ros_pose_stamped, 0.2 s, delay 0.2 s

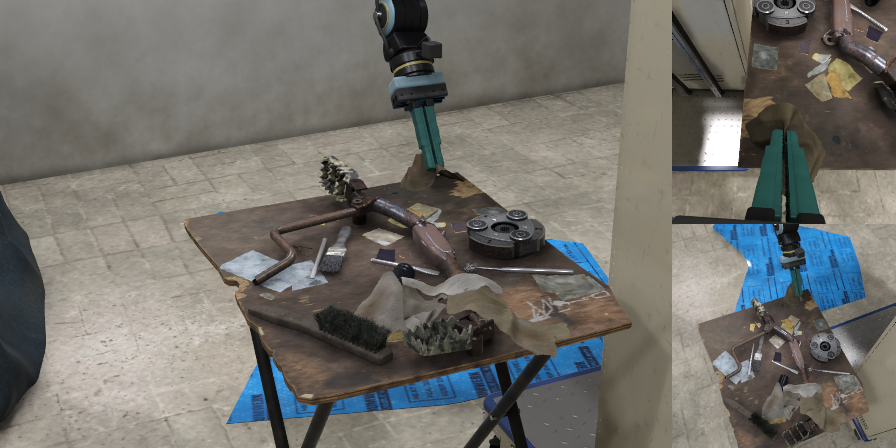R 487 -273 35, 5 61 -79, 100 -8 0, 3. Camera 1113 1072 638, -29 -85 -43, -94 34 -4
pose: {position: {x: 0.4868, y: -0.2728, z: 0.0350}, orientation: {x: -0.694, y: -0.643, z: -0.238, w: 0.218}}
gripper: {position: 0.0028}

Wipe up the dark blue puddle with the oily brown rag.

pose: {position: {x: 0.5250, y: -0.2718, z: 0.0774}, orientation: {x: -0.724, y: -0.618, z: -0.235, w: 0.197}}
gripper: {position: 0.0055}
